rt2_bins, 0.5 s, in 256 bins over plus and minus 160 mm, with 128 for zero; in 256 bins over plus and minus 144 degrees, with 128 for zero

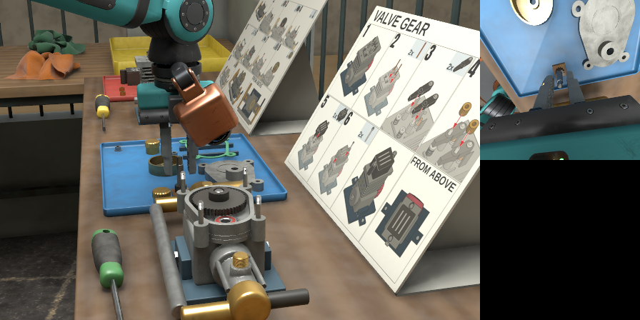R 475 242 54, 0 0 -100, 100 1 0, 23. Camera 395 -604 373, 19 92 -35, 98 -20 0

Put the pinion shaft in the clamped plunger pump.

0 129 127 150 128 128 128 254
